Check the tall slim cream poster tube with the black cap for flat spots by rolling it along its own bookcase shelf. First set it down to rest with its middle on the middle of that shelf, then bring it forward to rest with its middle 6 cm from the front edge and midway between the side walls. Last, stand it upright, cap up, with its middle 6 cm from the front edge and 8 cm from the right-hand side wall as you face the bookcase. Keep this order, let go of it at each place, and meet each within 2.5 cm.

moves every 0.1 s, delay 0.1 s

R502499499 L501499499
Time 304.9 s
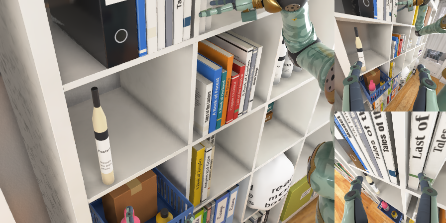C539 R523575440409529529534512593083t500451596i500549597e590611457 L496619338516507598599500484083t500550596i500451597e544644282

Re504496501
Re510492502
Re513490502
Re514490502
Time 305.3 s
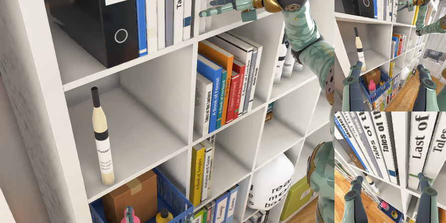C539 R523575440409529529533512593083t500450596i500549597e593608457 L496619338516507598599500484083t500550596i500451597e544644282

Re511490501
Rt500501500i500499500e510490501
R499499496498498502500t500509500i500488500
R497498491496496503500t500512500
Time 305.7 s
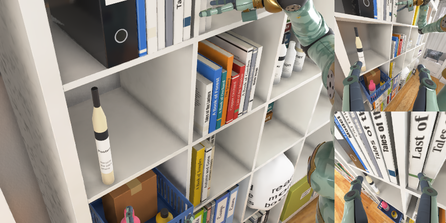C539 R522575440408529527532514594082t500453597i500546597e598605458 L496619338516507598599500484083t500550596i500451597e544644282

R494497484491491506500t500511499i500490499
R490497475485486510500t500508499i500490499
R487497466477481513500t500506500i500496500e499506498
R485497458469476514500t500505500i500495500e499507498
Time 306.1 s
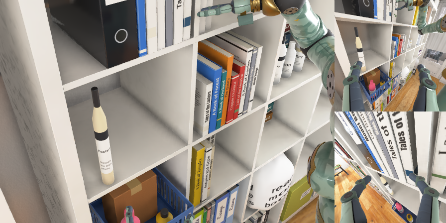C539 R518574431403521508515533593057t500465596i500533597e597606457 L496619338516507598599500484083t500550596i500451597e544644282

R486499455463473512500t500500501i500490500
R490501456459473509500t500514499i500470493
R494501460456473505500t500501500i500501500
R497502465454474502500t500504499i500499500
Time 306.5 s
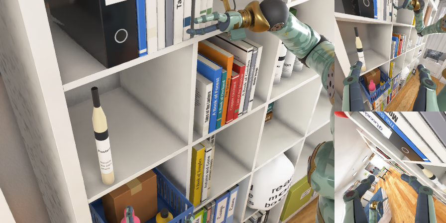C539 R512574410409494460473582550030t500475596i500515595e595613456 L496619338516507598599500484083t500550596i500451597e544644282

R499502471453475499500t500495500i500515502e487526491
R501502476453475497500e485533486
R502503482453476496500e485538480
R503503487453477495500i500503500e488538477
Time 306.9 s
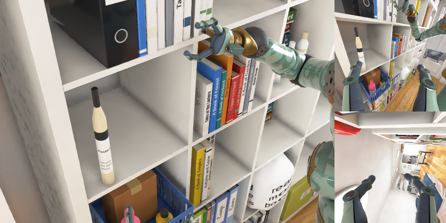C539 R512575399426461445472592472048t500470596i500529597e589627449 L496619338516507598599500484083t500550596i500451597e544644282

R503503493453477494500
R503504499453478494500
R502506506452479494500
R501507511451480495500
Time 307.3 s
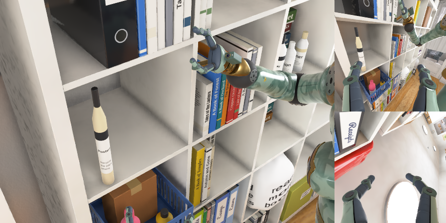C539 R513577399438432462499549413049t500470596i500530597e588635444 L496619338516507598599500484083t500550596i500451597e544644282

R500510516451481496500
R499513520451482497500
R497518522451482498500
R495522524450483499500
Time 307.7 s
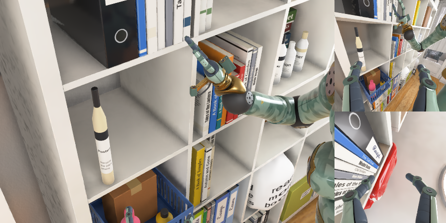C539 R511583408439421502527477407049t500470596i500530597e588647432 L496619338516507598599500484083t500550596i500451597e544644282

R493527524450484499500e499526457
R490532521450483499500e500523455
R488535517450482500500e498517460
R485538513450482500500e497512466
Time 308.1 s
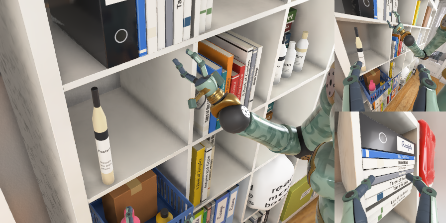C539 R507597418432439541545421458049t500470596i500530597e588656414 L496619338516507598599500484083t500550596i500451597e544644282

R482539508450482500500e494508471
R480538503451481502500e493505475
R478535496451480503500e490504478
R476532490452479504500e488502482
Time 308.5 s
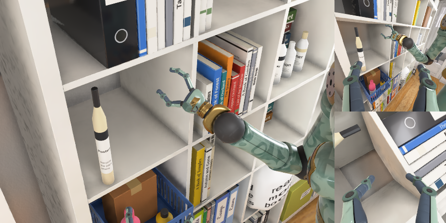C539 R497614420418475552548420536049t500470596i500530597e585659402 L496619338516507598599500484083t500550596i500451597e544644282

R474526485452479506500e485500487
R473520482453480507500e483499491
R475513482457481507500
R479508483464484507500
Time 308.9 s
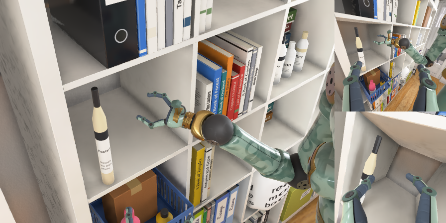C539 R485624412406497534533470589049t500470596i500530597e579659397 L496619337516507598599500484083t500550596i500451597e544644282

R485504487473488506500
R491501492482492504500
R496499496491495502500
hold
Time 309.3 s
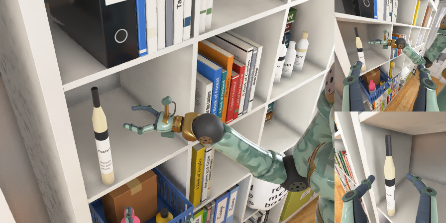C539 R479625407402500522522500598049t500470596i500530597e576658396 L496619337516507598599500484083t500550596i500451597e544644282

R501500500
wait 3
R502499501
R503498501
hold
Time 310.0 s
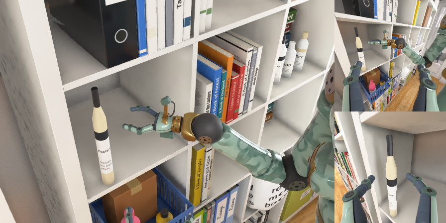C539 R479625407402500521521500598049t500470596i500530597e576658396 L496619337516507598599500484083t500550596i500451597e544644282

hold
hold
R502502501 L502502500
R502508501e499508502 L502507500e499506498
R501515501e497516502 L502514501e498514496
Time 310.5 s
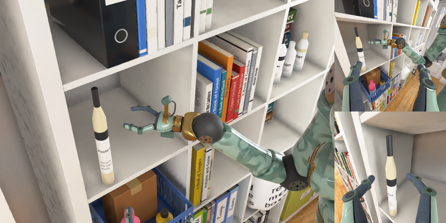C539 R480625407402500521521499598049t500470596i500530597e576658396 L496619337516507598599500484083t500550596i500451597e544644282

R501520500e498521500 L501521501e499519496
R501525500e501521498 L501526501e501520497
R502525500e501521499 L502525500e501520498
R502520501e499521500 L502520500e499520499
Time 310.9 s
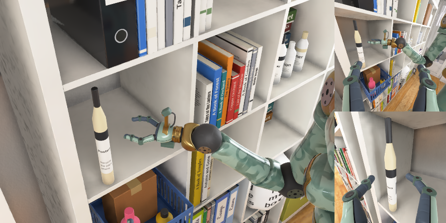C539 R480636407402500521521500598049t500470596i500530597e577669396 L496630338516507598599499484083t500550596i500451597e545654280

R501519501e498521500 L501519501e498519499
R501520501e498520500 L501520501e499519499
R501520500e499520500 L502520500e499519499
R502518500e498520501 L502518500e499519499
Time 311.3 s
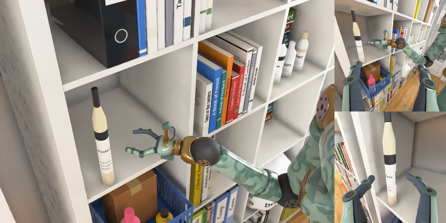C539 R480645407402500521521500598049t500470596i500530597e577678396 L496639337516507598599500484083t500550596i500451597e545663279

R502517500e498520501 L502517501e498519499
R501514501e496520502 L501514501e497518498
R501508501e495514502 L501508501e496511498
hold
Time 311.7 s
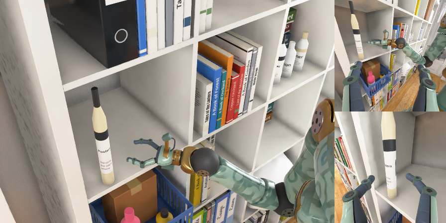C539 R480653407402500521521499598049t500470596i500530597e575686397 L496646337516507598599500484083t500550596i500451597e544670278

L502499500
hold
hold
hold
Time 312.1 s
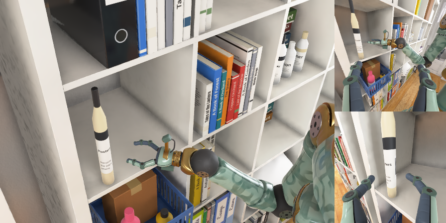C539 R480653407402500521521499598049t500470596i500530597e576686397 L496646337516507598599500484083t500550596i500451597e544670278

R498499501499502499500
R493499501499504499500
R486499501499506498500
R480498502499508497500
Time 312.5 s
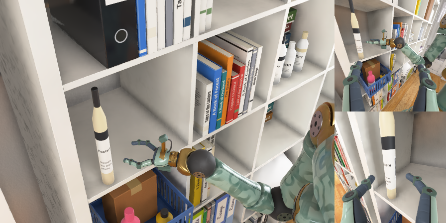C539 R477653408403501525525500597049t500470596i500530597e573686394 L496646337516507598599500484083t500550596i500451597e544670278

R477498504499508497500
R476499506499506498500
R479499507
R483500507500501500500e483492505
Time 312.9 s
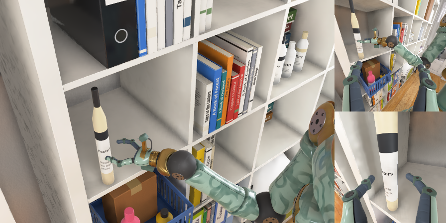C539 R465652410406505535535500594049t500470596i500530597e560681387 L496646337516507598599500484083t500550596i500451597e544670278

R489500506
R494500504
hold
R501499501
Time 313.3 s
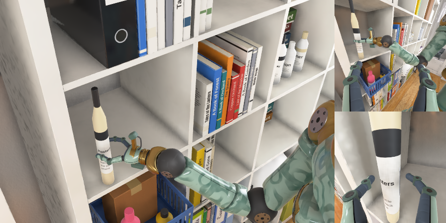C539 R462652411407505535535500594049t500470596i500530597e558680389 L496646337516507598599500484083t500550596i500451597e544670278

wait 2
Rt500505500i500495500
hold
Rt500505500i500495500
Rt500505500i500495500
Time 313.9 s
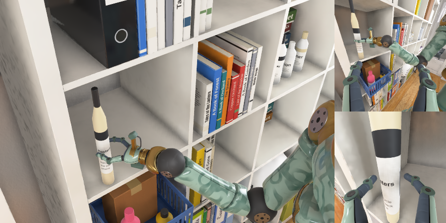C539 R462652411407505535535500594040t500474596i500525597e558680389 L496646337516507598599500484083t500550596i500451597e544670278

Rt500505500i500495500
Rt500505500i500495500
Rt500505500i500495500
Rt500505500i500495500
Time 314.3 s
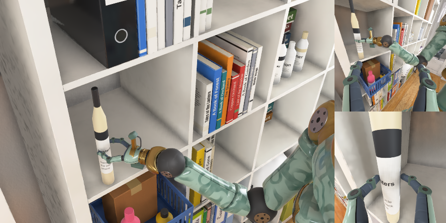C539 R462652411406505535535500594030t500480597i500521597e558680389 L496646337516507598599500484083t500550596i500451597e544670278

Rt500502499i500496499
Rt500507498i500489497
Rt500511496i500482494
R501498501t500513496i500480493
R502496501t500514496
R502494502500500499500
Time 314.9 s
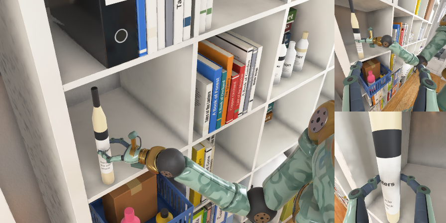C539 R462652411407506535535500594027t500481596i500519597e557680389 L496646337516507598599500484083t500550596i500451597e544670278

R504491503502500497500
R507490505504498495500
R510491507506497492500
R513494510508496489500
